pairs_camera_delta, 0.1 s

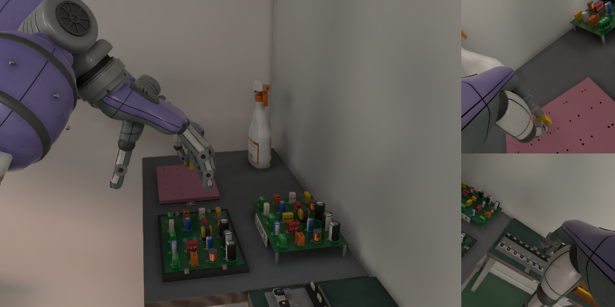R -94 32 632, 1 93 37, 99 -6 14, 96, tips 15 -12 123, 21 106 124, 4 106 125, -13 107 122. L -104 21 1255, 5 93 38, -98 11 -14, 0, tips 15 -35 124, 16 -55 125, 6 -44 68, -10 -41 60. Base. Camera 546, -1 -93 -37

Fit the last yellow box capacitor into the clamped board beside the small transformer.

R: position x=+0 y=+0 z=+0 | L: position x=+2 y=-6 z=-28 rotation rx=+0.1 ry=+6.5 rz=+2.5 grip=+1 thumb thumb_x=+2 thumb_y=-16 thumb_z=-6 index index_x=+3 index_y=+17 index_z=-7 middle middle_x=+0 middle_y=+0 middle_z=-3 ring ring_x=+0 ring_y=-1 ring_z=-3 | base forward=+0 left=+0 turn_left=+0.0
